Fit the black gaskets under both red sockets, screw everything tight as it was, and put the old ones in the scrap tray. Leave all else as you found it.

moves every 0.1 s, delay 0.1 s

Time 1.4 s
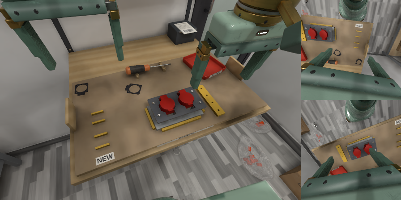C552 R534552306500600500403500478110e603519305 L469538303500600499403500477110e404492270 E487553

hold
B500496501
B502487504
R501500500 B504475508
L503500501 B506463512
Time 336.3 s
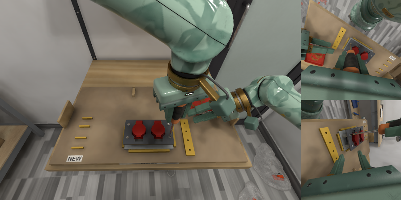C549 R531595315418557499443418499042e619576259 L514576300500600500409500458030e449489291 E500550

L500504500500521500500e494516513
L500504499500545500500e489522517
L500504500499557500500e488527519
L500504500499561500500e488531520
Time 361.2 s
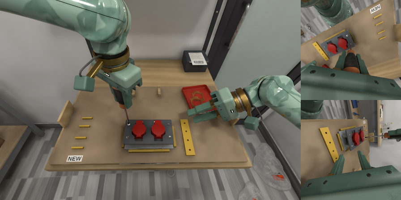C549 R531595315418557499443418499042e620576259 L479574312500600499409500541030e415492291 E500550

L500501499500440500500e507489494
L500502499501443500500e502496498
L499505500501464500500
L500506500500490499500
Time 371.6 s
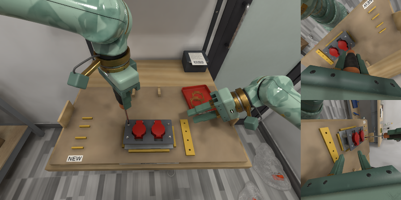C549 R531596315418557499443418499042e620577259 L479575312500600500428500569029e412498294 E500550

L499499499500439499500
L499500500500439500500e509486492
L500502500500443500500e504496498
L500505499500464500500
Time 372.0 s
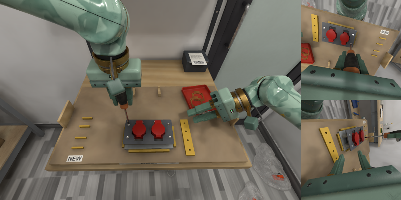C549 R531595315418557499443418499042e619577259 L478575312501600500401501487029e416489289 E500550

L500506499500491500500
L500504499500521500500
L500503499500545500500
L499503500499557500500
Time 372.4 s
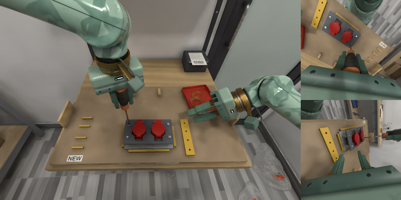C549 R531595315418557499443418499042e619577259 L479576312500600501403500476029e415493292 E500550

L499503500499561500500
L500503499499562500500
L500503499499563500500
L500503499499563500500
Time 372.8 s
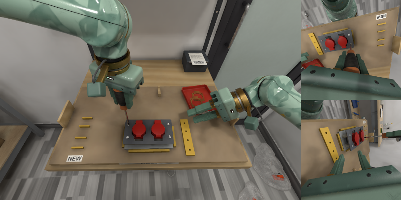C549 R531595315418557499443418499042e620577259 L479576312500600500413500550029e411501295 E500550

L500503500499562500500
L500503499499563500500
L500503499499563500500
L499503499499562500500
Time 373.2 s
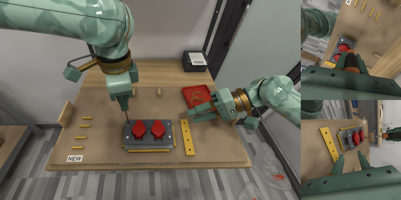C549 R531595315418557499443418499042e620576259 L479576312499600500496500600029e408513299 E500550

L499503500499562500500
L499503500499563500500
L500503500499563500500
L500503499499562500500
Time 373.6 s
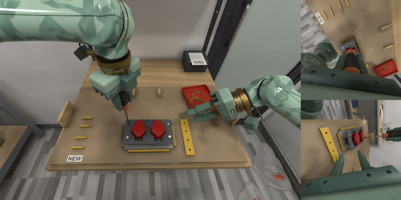C549 R531595315418557499443418499042e620576259 L479576312499600500576500565029e407523301 E500550

L500503499499562500500
L500503499499563500500
L500503499499563500500
L500503500499562499500
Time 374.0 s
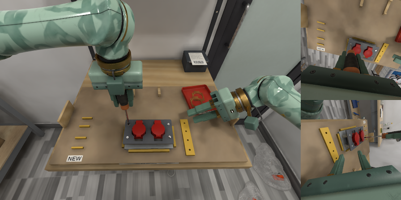C549 R531595315418557499443418499042e620576259 L479576312499600500600501493029e408530303 E500550

L499503500499562499500
L500503500499563499500e504531501
L500503500500558500500e503523500
L500503500500537499500
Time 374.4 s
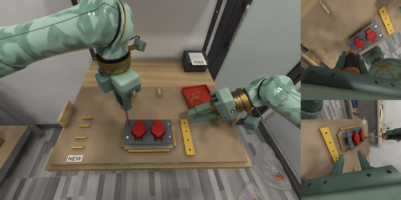C549 R531595315418557499443418499042e620576259 L479576312499600500557501418029e409540303 E500550

L500503500500515499500
hold
hold
L500498500500497499500
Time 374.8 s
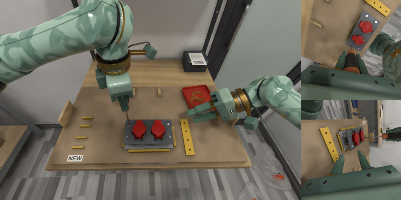C549 R531596315418557499443418499042e620577259 L479576312500600501528501404029e410542304 E500550

L500494500500490499500
L500493500500476500500
L500497499500461500500
L500499499500449500500
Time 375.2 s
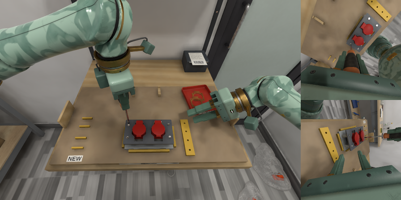C549 R531596315418557499443418499042e620577259 L479574312500600500551500414029e409537303 E500550

L499499500500442499500
L499499500501439499500
L500499499501440500500
L500499499500439500500
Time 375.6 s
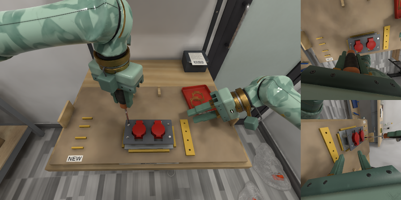C549 R531596315418557499443418499042e620577259 L479575312500600500598500481029e407526302 E500550

L500499500500439500500
L499499500500439500500
L500499499500440499500
L500499499500440499500
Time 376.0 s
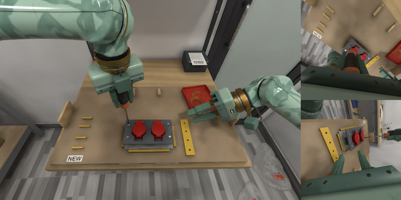C549 R531596315418557499443418499042e620577259 L479575312500600500583500556029e407518300 E500550

L500499500500439500500
L500499500500439500500
L500499499500439500500
L500499499500440500500
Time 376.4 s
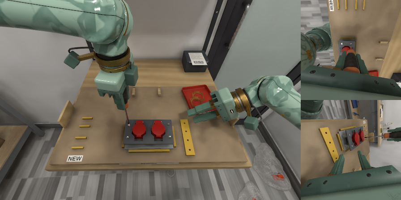C549 R531596315418557499443418499042e619577259 L479575312500600500498500600029e409505296 E500550

L500499499500439500500
L500499500500439499500
L499499499500439499500
L499499499500439500500
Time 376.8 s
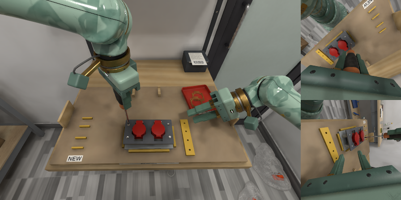C549 R531596315418557499443418499042e619577259 L479575312500600500428501569029e412498293 E500550

L500499500500439500500
L501500500501439500500e508489494
L500502499501444500500e503497498
L499505499500464499500
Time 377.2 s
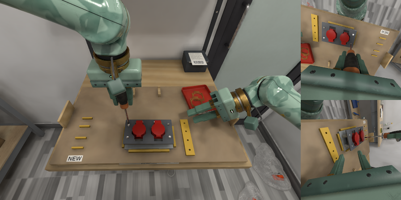C549 R531596315418557499443418499042e619577259 L479575312500600500401500487029e417489289 E500550

L499506500500490499500
L500504499500520500500
L500503499500542501500
L500503500499552500500
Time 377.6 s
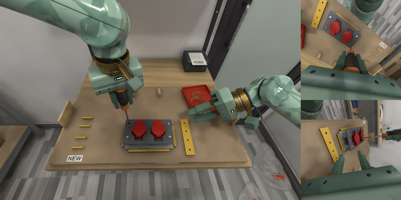C549 R531595315418557499443418499042e620576259 L479576312500600501405501468029e416490290 E500550

L499503500499554500500
L500503499500555500500
L500503499500555500500
L500503500499555500500
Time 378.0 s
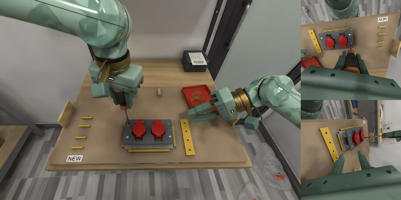C549 R531595315418557499443418499042e620576259 L479576312500600500409500541029e412499294 E500550

L500503500499555500500
L500503499499555500500
L500503499500555500500
L500503499499555500500
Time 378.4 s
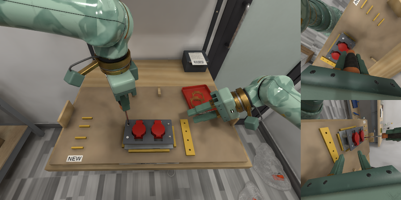C549 R531595315418557499443418499042e620576259 L479576312499600500475500597029e408510298 E500550

L499503500499551500500
L499503500499533499500
hold
L500503499500503500500
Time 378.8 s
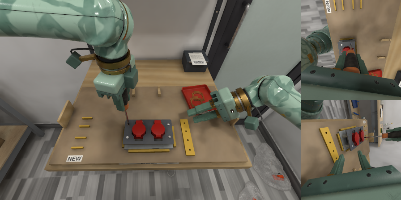C549 R531595315418557499443418499042e620576259 L478576312500600500530500595029e407516300 E500550

hold
L500503499500505500500
L500503500499524500500
L500503500499544500500
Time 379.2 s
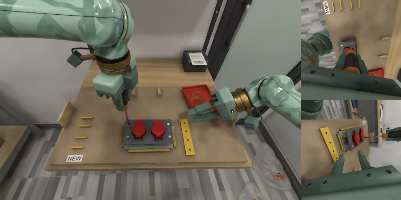C549 R531595315418557499443418499042e620576259 L479576312500600500538500593029e407517300 E500550

L500503499499554500500
L500503499500557500500
L500503499500557500500
L500503500499554500500
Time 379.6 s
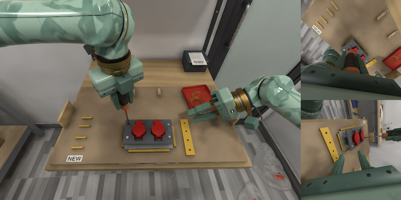C549 R531595315418557499443418499042e620576259 L479576312499600500586500551029e407523301 E500550

L500503500499535499500
L499503500499515499500
L500503499
hold
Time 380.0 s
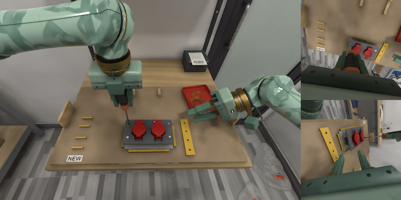C549 R531595315418557499443418499042e620576259 L479576312500600500600500504029e407529302 E500550

L500503499500502500500
L500502499500499500500
L500500499500496500500
hold
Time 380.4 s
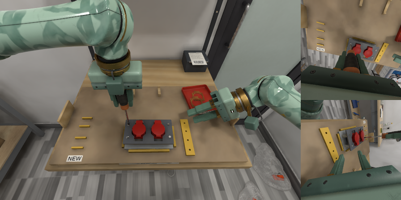C549 R531595315418557499443418499042e620576259 L479576312500600500600500505029e407528302 E500550

L500499500500498500500
L500497500500498500500
L500493499500498500500
L500488499500498500500
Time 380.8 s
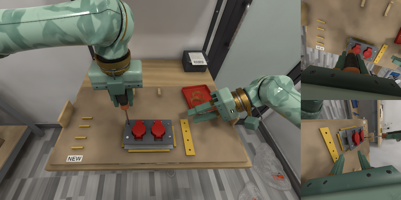C549 R531595315418557499443418499042e620576259 L479575312500600500600500509029e407527302 E500550

R500498499 L500484500500496499500
R500488499 L501485501499479498500
R499476500500500500507 L503488503499460496500e495484495
R497464501503497499500 L505493505498450493500e493491495
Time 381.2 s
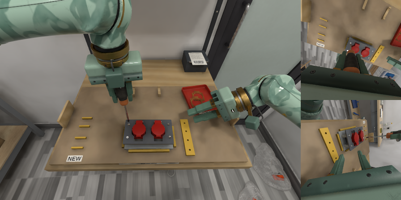C549 R531593315418557499443418499042e620576259 L479570312501600500597499522029e407523301 E500550

R494458503508492498500 L507497508497448489500e489496494
R486463508518483497500 L509500511494448486500
R478472512527474496500 L511501513492449484500
R474479515533469495500 L512503514488449482500
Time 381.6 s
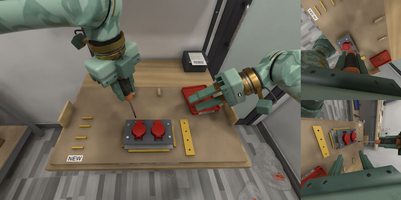C549 R528578317420560496442421481049e618571269 L482569316515599500556492583029e403520299 E500550

R473484516535468494500 L513503514485451481500
R472485517536467494500e462498539 L514503514482452480500
R473485517536468494500e461496535 L513503514479453480500
R474486516534469495500e463493530 L512503514476454481500
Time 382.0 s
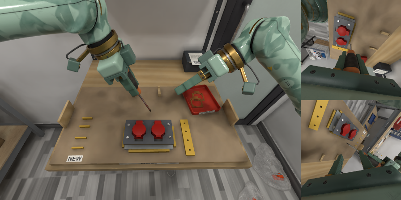C549 R515570324429570493465456418049e599569290 L488570322545589500477512597029e396527296 E500550

R476487515531472495500e466492525 L511503512473456482500
R481489512525477496500 L511503510470458484500
R487492509518484497500 L509503509468459486500
R494496504510492498500 L506503507466461490500
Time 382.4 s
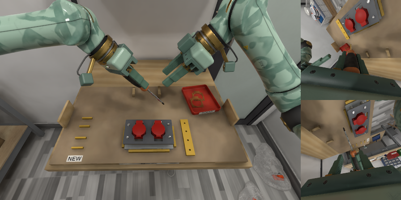C549 R507565329435576496496492400049e589566297 L493571327563578501437550560029e393530294 E500550

R498498501 L504503503467464493500e498494498
L502501501479477497500
hold
hold
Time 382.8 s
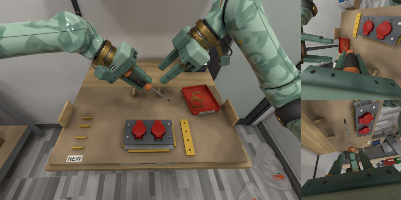C549 R505564331437578499503501400049e586565299 L494572330570571502429570500029e392529294 E500550

hold
R493509499
R485518499500500501497
R481523500 L500499499500500499500
